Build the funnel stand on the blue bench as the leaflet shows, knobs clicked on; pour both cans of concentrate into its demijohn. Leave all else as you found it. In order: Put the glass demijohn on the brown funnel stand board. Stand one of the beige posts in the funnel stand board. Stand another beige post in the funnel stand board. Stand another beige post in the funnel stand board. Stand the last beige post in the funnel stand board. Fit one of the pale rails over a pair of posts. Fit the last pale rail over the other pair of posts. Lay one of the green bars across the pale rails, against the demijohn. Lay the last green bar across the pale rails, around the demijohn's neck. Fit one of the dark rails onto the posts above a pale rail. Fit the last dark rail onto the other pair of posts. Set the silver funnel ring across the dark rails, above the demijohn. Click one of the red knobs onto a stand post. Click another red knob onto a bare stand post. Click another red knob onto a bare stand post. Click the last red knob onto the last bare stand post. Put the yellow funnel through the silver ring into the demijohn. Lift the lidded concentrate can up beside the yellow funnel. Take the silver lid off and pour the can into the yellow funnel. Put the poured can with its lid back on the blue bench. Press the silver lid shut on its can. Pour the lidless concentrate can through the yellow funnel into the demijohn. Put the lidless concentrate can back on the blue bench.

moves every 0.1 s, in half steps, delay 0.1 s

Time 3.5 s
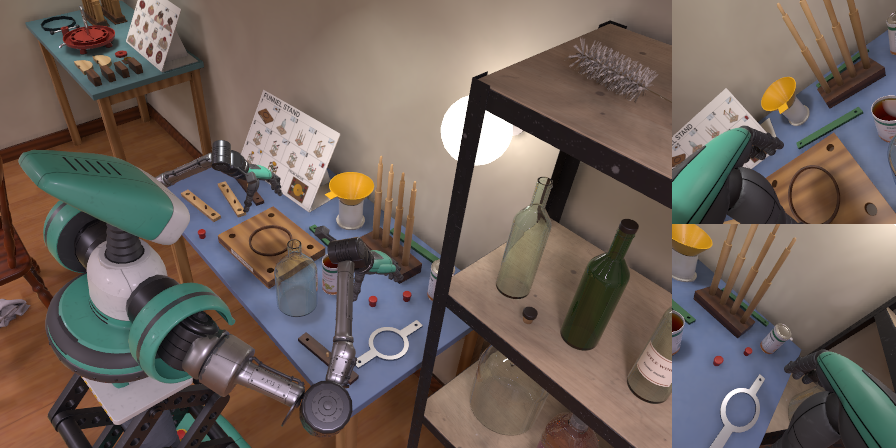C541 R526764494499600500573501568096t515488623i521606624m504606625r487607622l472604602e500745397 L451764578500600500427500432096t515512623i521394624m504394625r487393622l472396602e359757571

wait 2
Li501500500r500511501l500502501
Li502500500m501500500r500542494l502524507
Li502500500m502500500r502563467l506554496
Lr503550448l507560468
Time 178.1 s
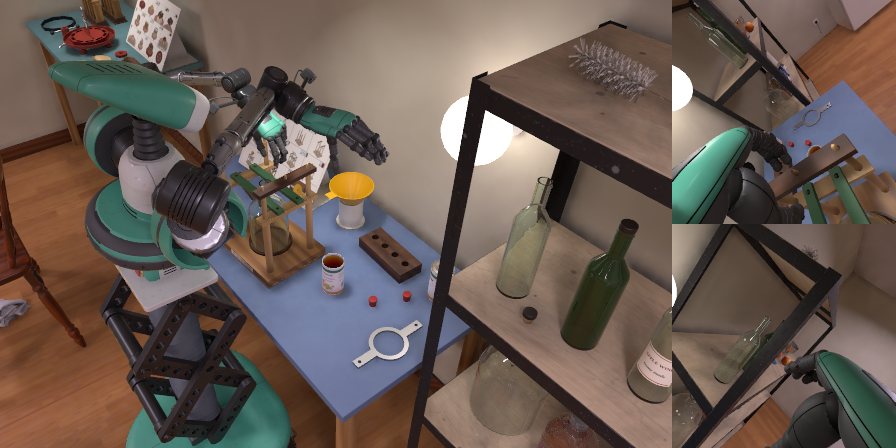C541 R516668491543588479579452461096t515488623i521606624m504606625r487607622l472604602e448644429 L454727588511599503424507565045t515483624i524423625m507423625r490459566l479461559e360702635

L425516588497478500500
L428530588498478501500
L434542587500476500500
L440554585500476500500
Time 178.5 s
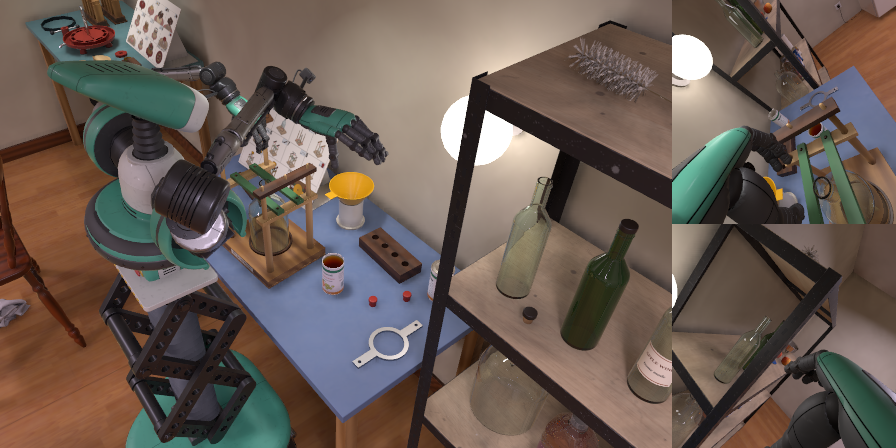C541 R515668491543588479579452461096t515488623i521606624m504606625r487607622l472604602e448644429 L440734606512599504414508551045t515483624i524423625m507423625r490459566l479461559e335701627

L446562583498474501500
L452568584498474501500
L458574582498472501500
L463578578500472500500e469496473
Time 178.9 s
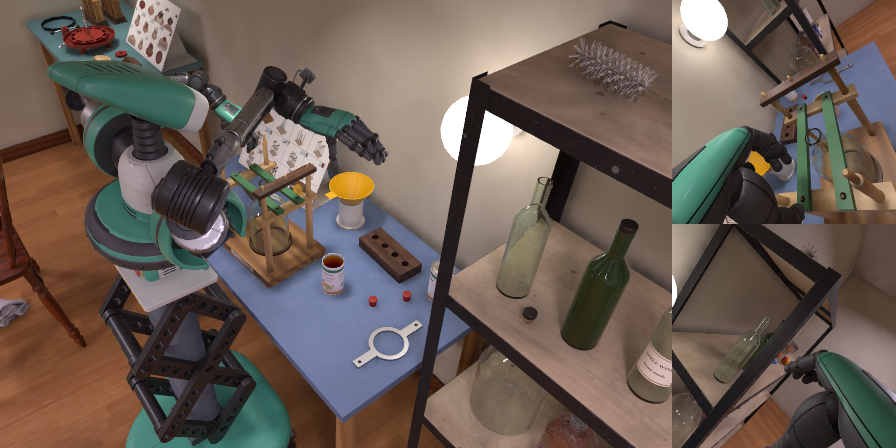C541 R515668491543588479579452461096t515488623i521606624m504606625r487607622l472604602e448644429 L431746620511599504407509536045t515483624i524423625m507423625r490459566l479461559e322697618

L469582577500472500500
L473584576500470500500
L477586575498468501500
L482588574498468501500
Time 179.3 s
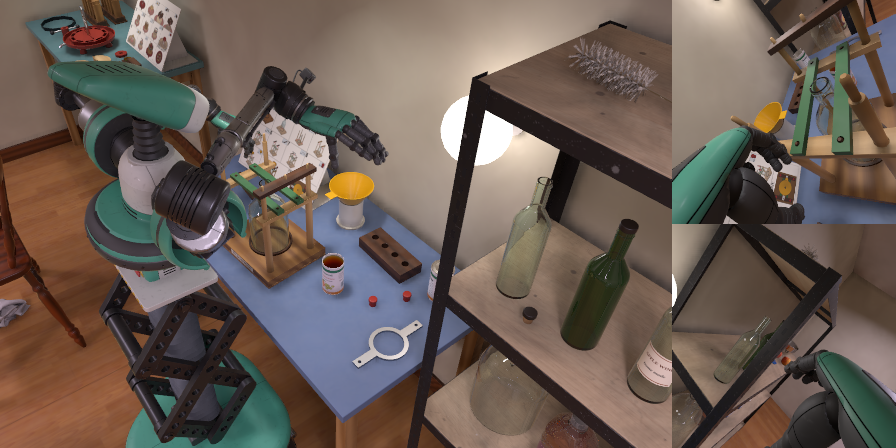C541 R515668491543588479579452461096t515488623i521606624m504606625r487607622l472604602e448644429 L425763636510599505402509516045t515483624i524423625m507423625r490459566l479461559e320697616

L488590573501468502500
L492592572501466502500
L496592570501464502500
L498594570501464502500
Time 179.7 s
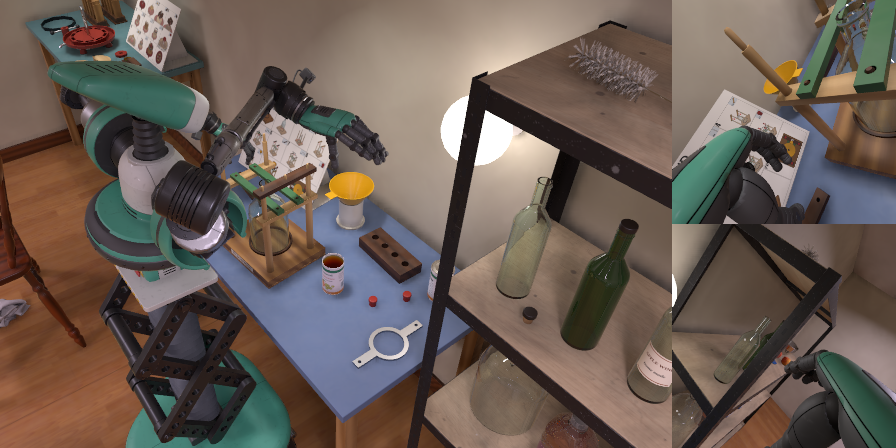C541 R515668491543588479579452461096t515488623i521606624m504606625r487607622l472604602e448644429 L423782651507600506401507493045t515483624i524423625m507423625r490459566l479461559e325701620

L503594569501464502500
L506596570500462503500
L509596567500460503500
L509598565502460503500
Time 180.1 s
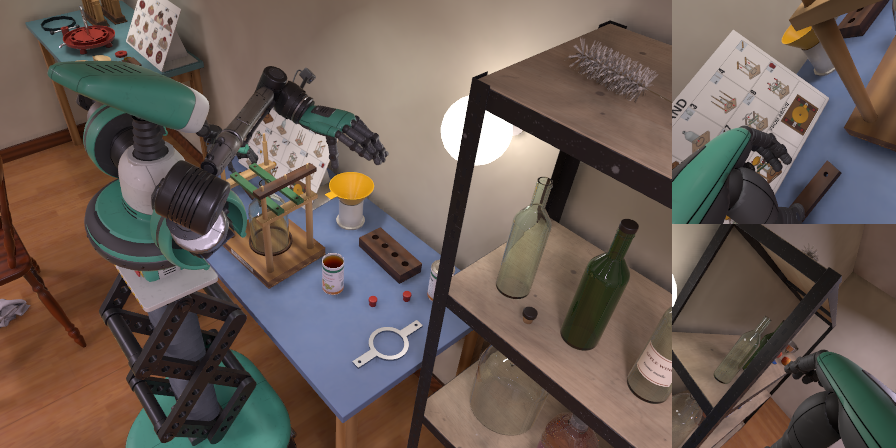C541 R515668491543588479579452461096t515488623i521606624m504606625r487607622l472604602e448644429 L423802665503600507406505467045t515483624i524423625m507423625r490459566l479461559e334709626

L510588552502464503500
L508570536503472500500
L508544521503482500500
hold
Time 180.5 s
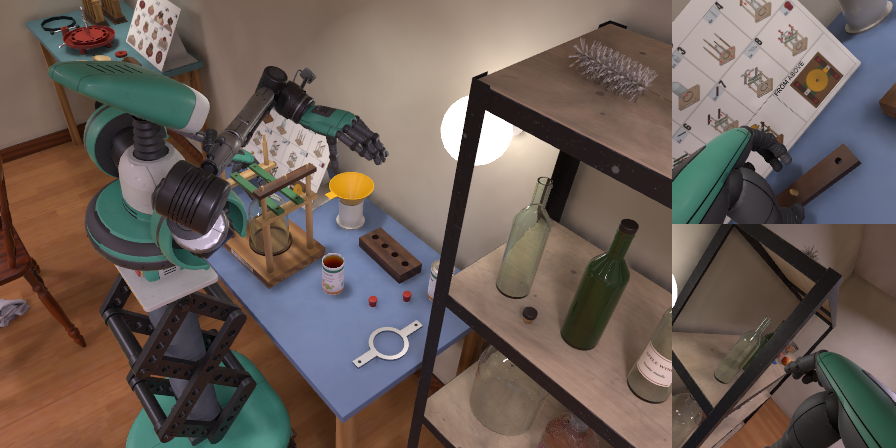C541 R516668491543588479579452461096t515488623i521606624m504606625r487607622l472604602e448644429 L424817673500600508414504449045t515483624i524423625m507423625r490459566l479461559e343718628

L504502502502496499500
hold
hold
L502514503
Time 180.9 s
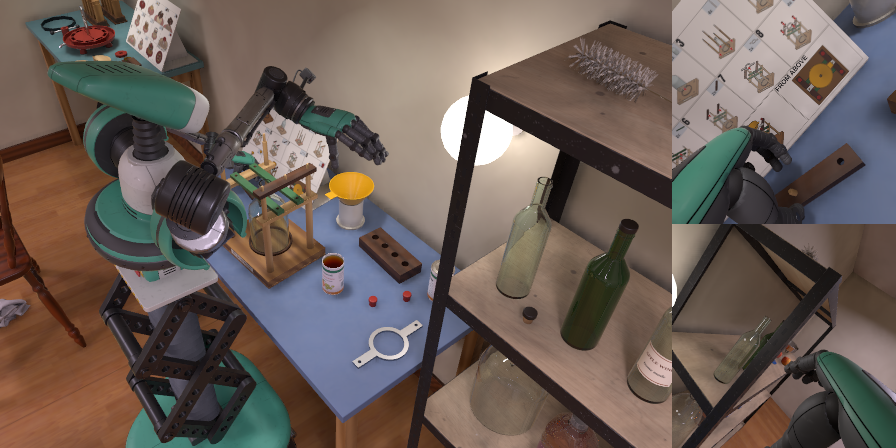C541 R515668491543588479579452461096t515488623i521606624m504606625r487607622l472604602e448644429 L424817674500600508415505448045t515483624i524423625m507423625r490459566l479461559e343719628

L502530506501498502500e520514503
L501540504
L502538506t500497500i500503500m500502500
L500536503t500492500i500508500m500508500
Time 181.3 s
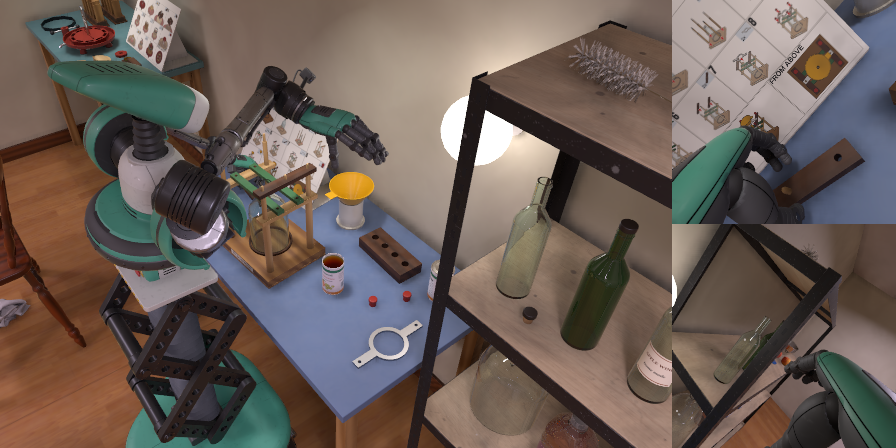C541 R516668491543588479579452461096t515488623i521606624m504606625r487607622l472604602e448644429 L424824675500600508415504447044t515483624i524423625m507423625r490459566l479461559e347722629

L501528502t500488500i500512500m500512500
L501514502t500499500i500501500m500501500
L500506500t501495499i499501499m499501499r500500499l500499499
Lt502488497i499503499m499503498r500500497l501500498
